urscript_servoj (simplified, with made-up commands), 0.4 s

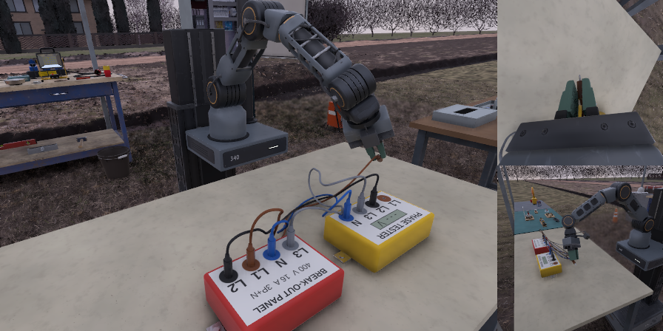R joints 1 41 79 37 61 29, 616 88 968, 8 53 -84, 74 54 41, 11. Torso joints 485. Base. Camera 995 -531 1231, -76 50 -40, 56 83 -3
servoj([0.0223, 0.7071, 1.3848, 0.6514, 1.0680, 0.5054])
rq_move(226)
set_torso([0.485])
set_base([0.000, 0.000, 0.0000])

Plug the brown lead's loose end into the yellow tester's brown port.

servoj([0.0158, 0.6757, 1.3428, 0.5035, 1.0325, 0.3535])
rq_move(255)
set_base([0.000, 0.000, 0.0002])
